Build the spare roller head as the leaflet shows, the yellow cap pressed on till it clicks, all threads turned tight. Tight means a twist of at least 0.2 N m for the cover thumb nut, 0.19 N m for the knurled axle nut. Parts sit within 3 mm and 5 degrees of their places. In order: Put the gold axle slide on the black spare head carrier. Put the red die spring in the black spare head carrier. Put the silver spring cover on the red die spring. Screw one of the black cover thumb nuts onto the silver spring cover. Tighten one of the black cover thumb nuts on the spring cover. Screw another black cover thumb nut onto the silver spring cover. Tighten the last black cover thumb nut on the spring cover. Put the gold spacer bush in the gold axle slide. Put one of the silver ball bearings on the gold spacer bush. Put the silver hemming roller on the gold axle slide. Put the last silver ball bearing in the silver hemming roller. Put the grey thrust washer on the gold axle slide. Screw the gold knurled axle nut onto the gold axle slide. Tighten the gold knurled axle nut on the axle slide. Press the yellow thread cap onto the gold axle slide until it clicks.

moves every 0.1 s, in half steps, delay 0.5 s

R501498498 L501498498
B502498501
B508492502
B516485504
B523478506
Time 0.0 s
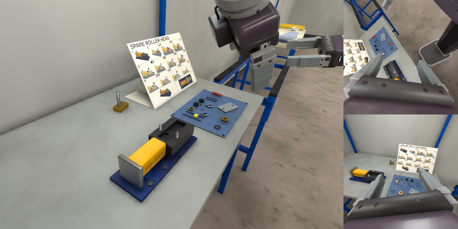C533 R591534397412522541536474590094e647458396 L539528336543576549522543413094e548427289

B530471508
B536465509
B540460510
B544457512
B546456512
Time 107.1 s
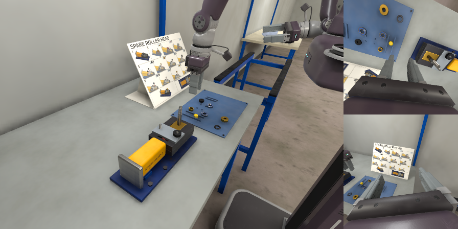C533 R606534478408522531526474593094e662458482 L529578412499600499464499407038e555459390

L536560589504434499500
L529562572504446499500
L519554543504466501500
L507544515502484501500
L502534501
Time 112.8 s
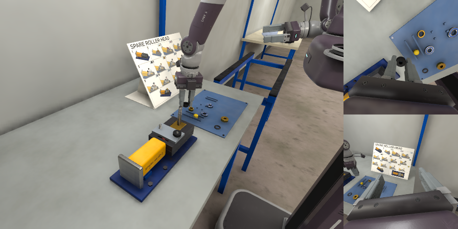C533 R606534478408522531525474593094e662458482 L520595411500600500597500523026e546476393

L453482417497452501500
L452484415500454500500
L463490431500468500500
L478496456497482501500
L490500481497492501500
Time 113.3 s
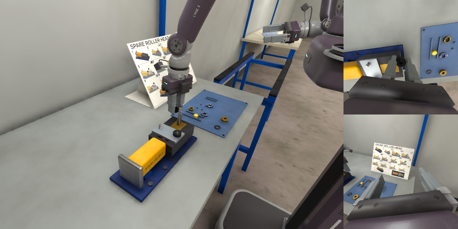C533 R606534478408522531525474593094e662458482 L509591393501600501576499565026e540473379

L499504496
L502504501
hold
L501500498
hold
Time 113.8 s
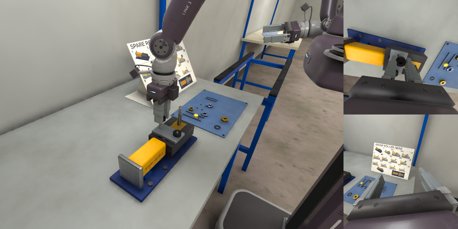C533 R606534477408522531525474593094e662458482 L498588374500600500549499587026e536473367

hold
hold
hold
hold
L504498501
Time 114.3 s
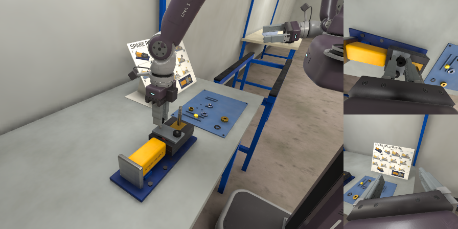C533 R606534478408522531525474593094e662458482 L498589374500600500549500587026e536474366

hold
hold
hold
hold
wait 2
L502498501
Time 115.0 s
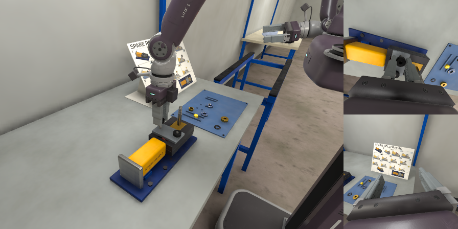C533 R606534478408522531526474593094e662458482 L498589374500600500549500587026e536474366

L500502500
L500506500
L500508500
L503508499
L503508499
L503496499
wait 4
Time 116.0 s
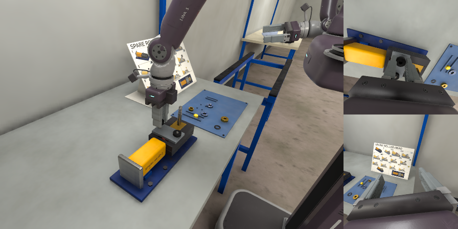C533 R606534478408522531526474593094e662458482 L497591374500600500549500587026e535476367

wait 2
L503504499
L503508499
L502510501
L500510500
L501506498
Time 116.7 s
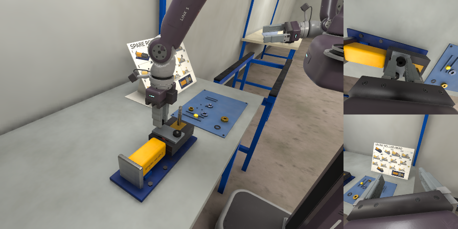C533 R606534478408522531526474593094e662458482 L498591374500600500549500587026e535475367

L503498499
hold
hold
hold
hold
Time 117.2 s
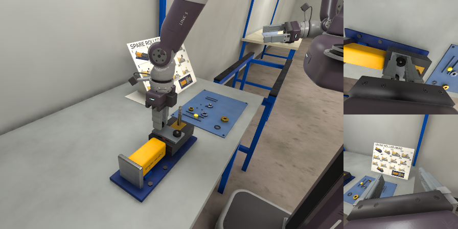C533 R606534478408522531526474593094e662458482 L498593374500600500549500587026e535477367

hold
L502498501500532500500
L502498501500568500500
L502498501500590500500
L502498501500602500500
L502498501500606500500
